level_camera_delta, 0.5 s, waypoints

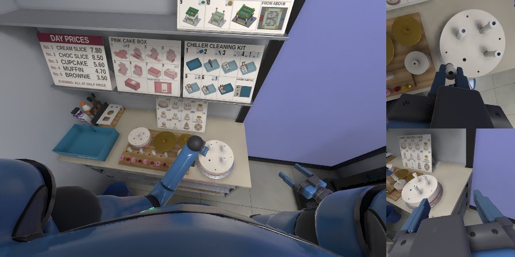R 483 649 198, -36 41 84, 92 -1 40, 94. L 50 720 342, 18 94 29, 85 0 -53, 22. Base. Camera 940, 0 82 58, 100 0 0

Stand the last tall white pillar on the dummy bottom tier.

R500500500 L560536491500507500478 B500500500
